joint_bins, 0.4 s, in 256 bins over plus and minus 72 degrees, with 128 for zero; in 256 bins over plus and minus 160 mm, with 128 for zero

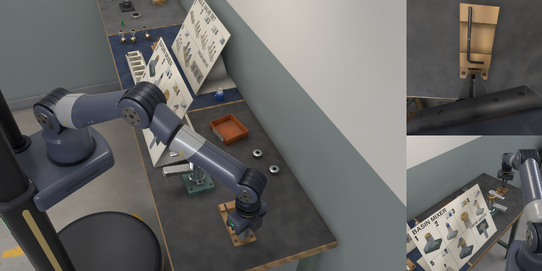R joints 73 71 39 0 69 23, 245 -614 912, 0 0 -100, 99 -11 0, 8. Torso joints 581. Base. Camera -256 -941 1870, 51 51 -69, 70 -72 -1

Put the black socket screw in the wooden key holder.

128 128 127 128 129 128 45 128 128 128 128
